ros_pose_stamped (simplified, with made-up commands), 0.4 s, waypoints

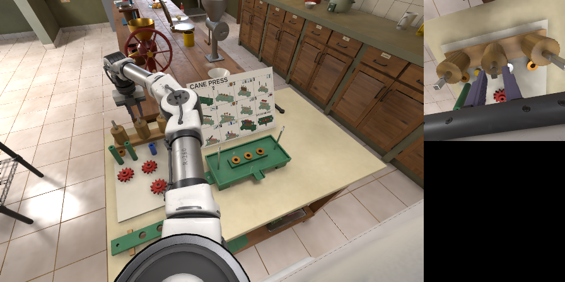R 925 43 165, 0 1 -100, 0 -100 -1, 26. Base. Head -22 49. Camera 243 -29 681, 61 -25 -75, -37 -93 0
pose: {position: {x: 0.9250, y: 0.0432, z: 0.1651}, orientation: {x: -1.000, y: 0.000, z: -0.002, w: 0.003}}
gripper: {position: 0.0261}
base: {forward: 0.0000, left: 0.0000, turn_left: 0.000}
head: {pan: -0.383, tilt: 0.849}

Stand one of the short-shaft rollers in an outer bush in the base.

pose: {position: {x: 0.9254, y: 0.0436, z: 0.1582}, orientation: {x: -1.000, y: 0.000, z: -0.003, w: 0.005}}
